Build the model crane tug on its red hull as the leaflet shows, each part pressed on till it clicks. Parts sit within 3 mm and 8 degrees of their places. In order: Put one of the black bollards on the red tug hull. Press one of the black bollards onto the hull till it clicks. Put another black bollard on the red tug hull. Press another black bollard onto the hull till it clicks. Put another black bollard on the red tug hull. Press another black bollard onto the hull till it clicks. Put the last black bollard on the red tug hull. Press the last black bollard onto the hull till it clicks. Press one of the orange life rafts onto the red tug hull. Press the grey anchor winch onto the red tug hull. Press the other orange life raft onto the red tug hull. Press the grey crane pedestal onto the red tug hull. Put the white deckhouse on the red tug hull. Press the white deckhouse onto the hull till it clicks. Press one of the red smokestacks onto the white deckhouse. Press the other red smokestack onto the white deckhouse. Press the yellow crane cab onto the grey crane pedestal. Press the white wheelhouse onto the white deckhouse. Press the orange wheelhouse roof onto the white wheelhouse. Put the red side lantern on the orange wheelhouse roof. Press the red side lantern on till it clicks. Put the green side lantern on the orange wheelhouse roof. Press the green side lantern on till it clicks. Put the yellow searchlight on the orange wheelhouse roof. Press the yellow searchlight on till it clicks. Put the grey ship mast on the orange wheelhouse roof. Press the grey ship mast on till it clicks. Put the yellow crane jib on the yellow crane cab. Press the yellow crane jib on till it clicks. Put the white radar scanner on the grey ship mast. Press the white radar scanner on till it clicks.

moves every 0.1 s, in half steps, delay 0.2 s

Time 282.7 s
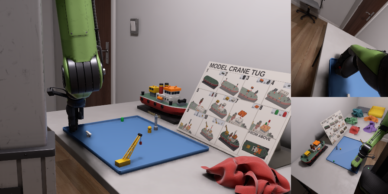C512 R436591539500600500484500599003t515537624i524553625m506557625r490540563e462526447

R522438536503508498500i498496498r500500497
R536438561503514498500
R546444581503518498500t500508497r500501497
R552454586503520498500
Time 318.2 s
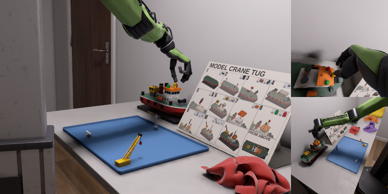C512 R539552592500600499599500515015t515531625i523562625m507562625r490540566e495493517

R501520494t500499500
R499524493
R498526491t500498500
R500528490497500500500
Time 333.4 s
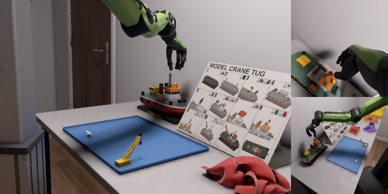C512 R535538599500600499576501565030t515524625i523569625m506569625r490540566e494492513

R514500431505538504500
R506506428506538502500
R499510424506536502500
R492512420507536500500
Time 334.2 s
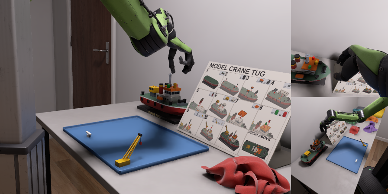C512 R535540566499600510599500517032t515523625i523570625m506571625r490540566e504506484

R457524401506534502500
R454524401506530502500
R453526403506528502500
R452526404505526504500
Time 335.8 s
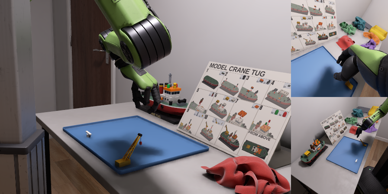C512 R500557487501597523582512444032t515523625i523570625m506571625r490540566e500505422

R466524428496536505500
R470532450495536504500
R476542472493532502500
R484536488493524502500
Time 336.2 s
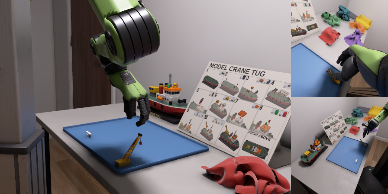C512 R494561469503598521565514425032t515523625i523570625m506571625r490540566e493501409

R492518497
hold
R500500500500500500500
hold
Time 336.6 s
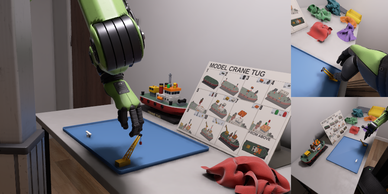C512 R491567466505598517554511416032t515523625i523570625m506571625r490540566e486505409

B497500505
B489500519
B478499537
B470499552
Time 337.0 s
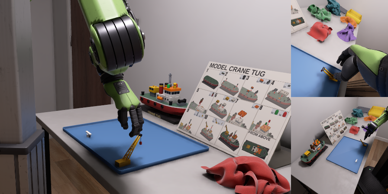C512 R491567467505599517554511417032t515523625i523570625m506571625r490540566e486505409

B467498556
R499500499 B470499551
B478499536
B490500517
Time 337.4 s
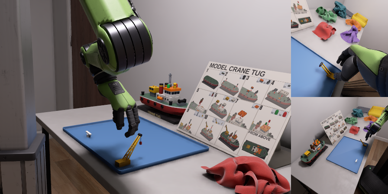C512 R487567465502598517566512426032t515523625i523570625m506571625r490540566e490505408

R501500504
R500500503
hold
hold
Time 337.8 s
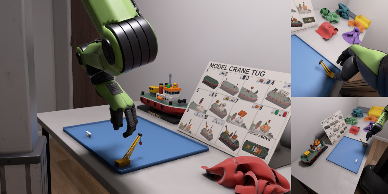C512 R485567465502598517569511429032t515523625i523570625m506571625r490540566e492505408

hold
hold
hold
R500526503493504501500
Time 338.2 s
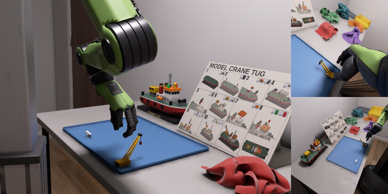C512 R486567465502598517569512429032t515523625i523570625m506571625r490540566e492505408

R500554503484506501500
R500576506479508500500
R498580507477510502500
R498570507486508502500
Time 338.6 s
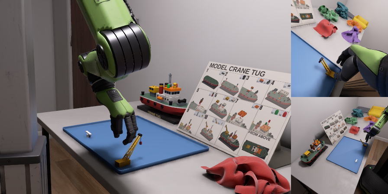C512 R486574465502599510567506426032t515523625i523570625m506571625r490540566e489508410

R500554503494504503500
R500538497497502503500
R500526497
R500512500
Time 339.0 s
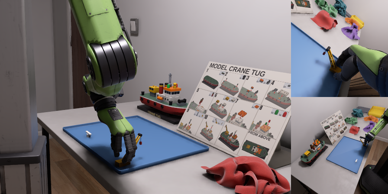C512 R486588466501600501563500423032t515523625i523570625m506571625r490540566e483515418

hold
hold
R500500500
Rt500505500i500497500m500496500
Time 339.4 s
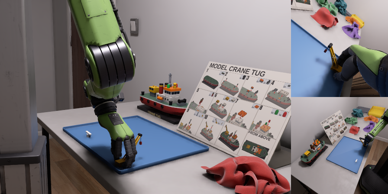C512 R486590466500600500563500422032t515523625i523570625m506571625r490540566e481516419

Rt500506500i500496500m500495500
Rt500506500m500495500
Rt500505500i500496500m500495500
Rt500505500i500496500m500495500
Rt500502500i500496500m500497500
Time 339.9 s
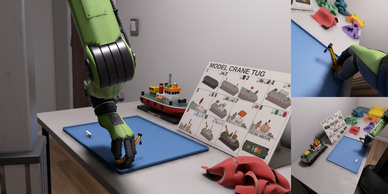C512 R486591466500600500563500422022t515529625i523567625m506566625r490540566e481516419

Rt500499499i500498500m500500499
Rt501512497i500497499m500494498r500500499
Rt502523492i499492497m500490495r500500497
Rt503530488i498488496m500486494
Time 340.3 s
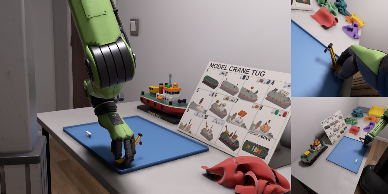C512 R486590466500600500563500422019t515529624i524564625m506564625r490540565e481516419

R500496500t503528489r500500497
R501476501501496499500i498487496m499486494r500500497
R507454507503490500500
R518446526506478500500r500500497
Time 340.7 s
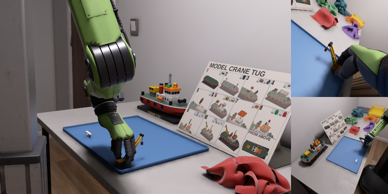C512 R486590466500600500563500423016t516532624i523564625m507563625r490540562e482516419

R529450550506470500500
R536458573503466500500r500501497
R538466590503464500500
R537470598501466499500
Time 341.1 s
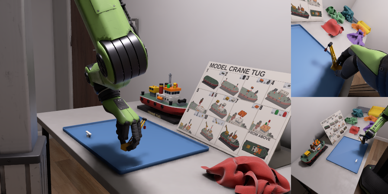C512 R490579473500600504575503434016t515532624i523564625m506563625r490540559e488513419

R537470598500468497500r500501499
R536468597500470497500
R536468597500472497500
R536466597497472497500t502527489r500501499
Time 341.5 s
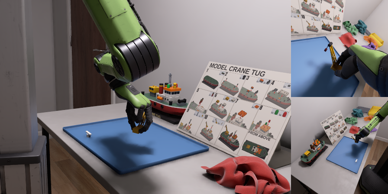C512 R497573493499600504589502454016t515532624i523564625m506563625r490542557e494513431

R536464597497470497500
R534464598499470499500
R533464597499470499500
R533462597499470499500
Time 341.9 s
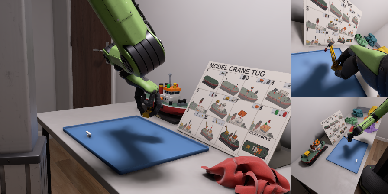C512 R505566513500600502597500474016t515532624i523564625m506563625r490543556e498513446

R532462595499468499500
R529462595499466499500
R526460595499466499500
R525460593499464499500
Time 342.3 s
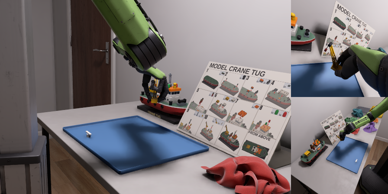C512 R511558534501600500600499496016t515532624i523564625m506563625r490543556e500511460

R522462590499462499500
R518464583497462497500
R514464579497464497500
R510466574499464496500
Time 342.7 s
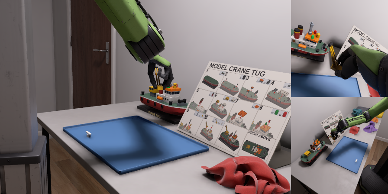C512 R516550555502600498597498526016t515532624i523564625m506563625r490543556e499507475

R506468570499464496500
R501474561500470497500
R496482552503476497500
R496490531
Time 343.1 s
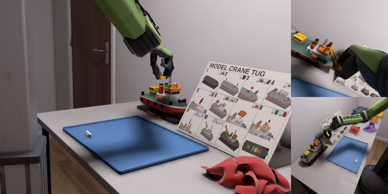C512 R518543570505600497587497549016t515532624i523564625m506563625r490543556e497504485

hold
hold
hold
R500500500
